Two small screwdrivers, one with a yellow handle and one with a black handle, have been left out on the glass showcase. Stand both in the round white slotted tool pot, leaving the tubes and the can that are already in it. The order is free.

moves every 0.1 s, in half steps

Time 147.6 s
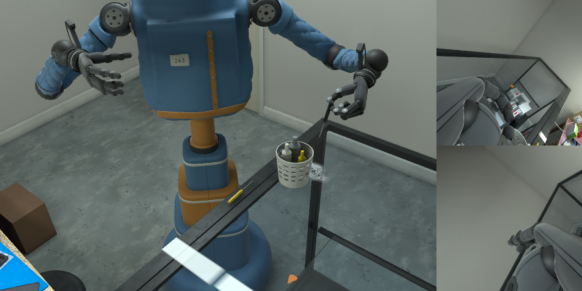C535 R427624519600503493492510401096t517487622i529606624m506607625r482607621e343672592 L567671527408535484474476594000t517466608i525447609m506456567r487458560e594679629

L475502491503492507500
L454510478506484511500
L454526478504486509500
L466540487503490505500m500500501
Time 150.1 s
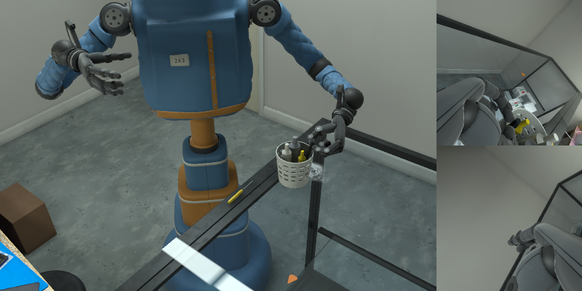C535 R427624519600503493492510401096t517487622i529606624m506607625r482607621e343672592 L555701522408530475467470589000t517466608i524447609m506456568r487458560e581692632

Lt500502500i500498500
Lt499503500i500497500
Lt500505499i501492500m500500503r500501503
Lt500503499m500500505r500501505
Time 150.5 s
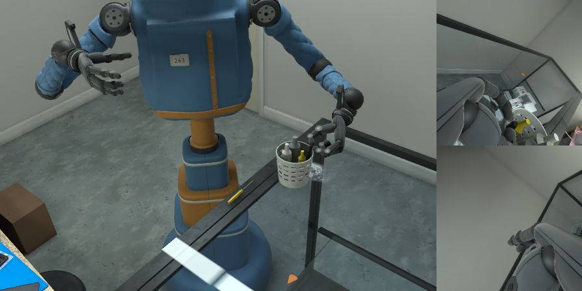C535 R427624519600503493492510401096t517487622i529606624m506607625r482607621e343672592 L555701522408530475467470589005t517470608i525441609m506456569r487459561e581692632

Lt500501500m500500505r500501505
Lt500499500m500500504r500501504
hold
hold
Lm500500501
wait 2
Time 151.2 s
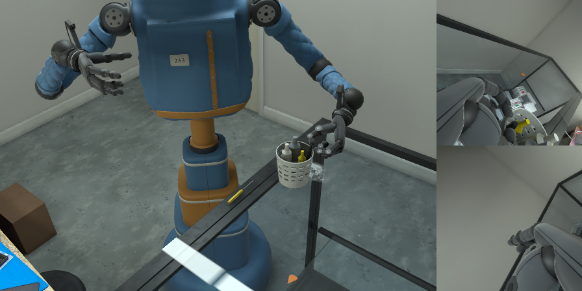C535 R427624519600503493492510401096t517487622i529606624m506607625r482607621e343672592 L555701522408530475467470589006t517470607i525438609m506456575r487460566e581692632

Rm500499500
Rm500485500r501492501
Rm500453486r503463497
Ri500499500m500445466r505438472
Rm500458454r504447451
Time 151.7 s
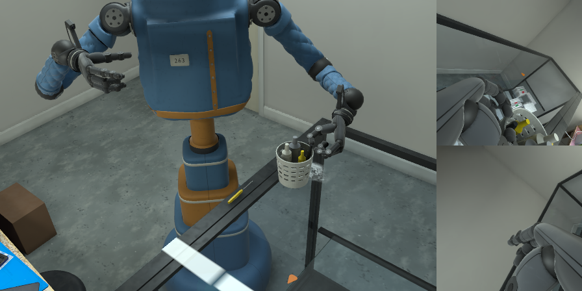C535 R427624519600503493492510401080t517487622i529605624m506562610r486567616e343672592 L555701522408530475467470589006t517470607i525438609m506456575r487460566e581692632

Rm500482465r501473456
Rr500494476
hold
Rr500500495
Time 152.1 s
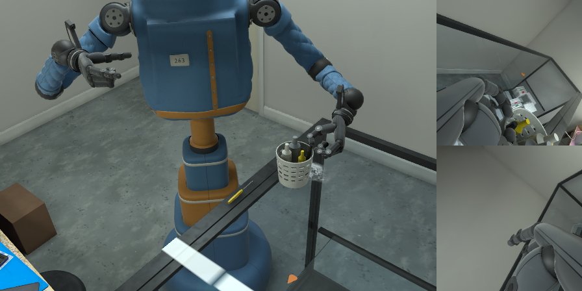C535 R427624519600503493492510401071t517487622i529605624m506544576r487539571e343672592 L555701522408530475467470589006t517470607i525438609m506456575r487460566e581692632

R508510500499496504500t500505502i499490502r500501496 L504482503
R522532492495492513500t500511502i498484500 L511458506
R537552487492488521500i499485498 L518434512
R548566484491484525500t500510500i499489491 L519420518
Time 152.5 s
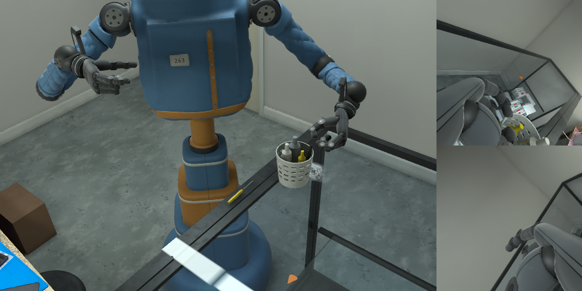C535 R432631517599511498497507400054t517496624i527589624m506544575r487540567e345673590 L557693523408530475466470589006t517470607i525438609m506456575r487460566e584689633

R553572481490482529500t500509496i499489486 L526416534
R553574481489480530500t500511491i499489488 L535422556
R553576481490480529500t500512485i499489493 L544434575
R553576482490482529500t500511488i499490498 L549452586
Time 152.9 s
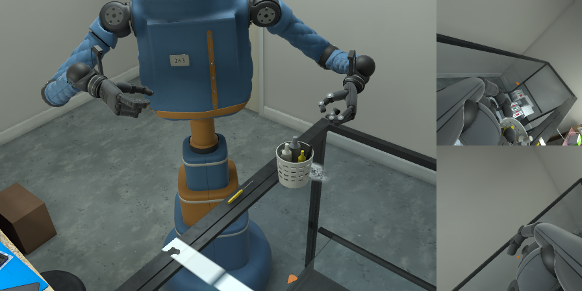C535 R444649512594533511512500401032t517511615i527575610m506544575r487540567e352674582 L565677533408530475466470589006t517470607i525438609m506456575r487460566e590683641

R553574481489482530500t500510492i499494499 L553464589
R553574481489482530500t500510497i500496499 L553468589
R555576481490482529500t500505499i500497499 L547472577500502502500
R555576481490482529500t500502499i499493498m500500498r500500498 L536478561
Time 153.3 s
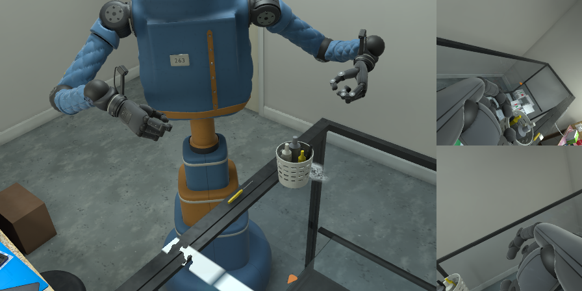C535 R455667508582554521526497404017t517522608i526568608m506544575r487540567e361675573 L577670551408530475466470589006t517470607i525438609m506456575r487460566e588682652

R555576481489482530500t500498500i500499501m500500499r500500499 L524486540
R555576481489484530500t500503500 L510494519
R555576481490482529500t500503500i500499500e565502465
R555574481490482529500t501510498i499492496m500500498r500500498
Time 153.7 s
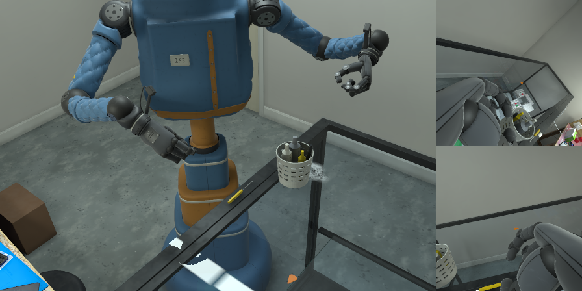C535 R468685503564572527541498409014t517524607i526566609m506544574r487540566e374675565 L580668556408530475467470589006t517470607i525438609m506456575r487460566e587682655

R555574483489482530500t500501500i500501500m500500501r500500501
R555576483488482530500r500500501 L497496504
R555576483488482528500
R552574484490484527500
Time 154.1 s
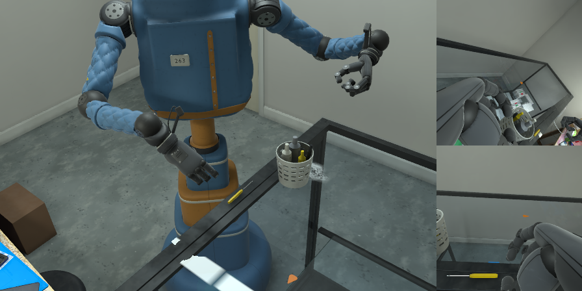C535 R479703499542586529554502416013t517526607i526566609m506543575r487540567e389673558 L580668556408529476467470589006t517470607i525438609m506456575r487460566e587682655

R546562487491486525500i500501500e570478476
R535548489492488519500e557476481
R520528494494494511500
R506510499497498505500
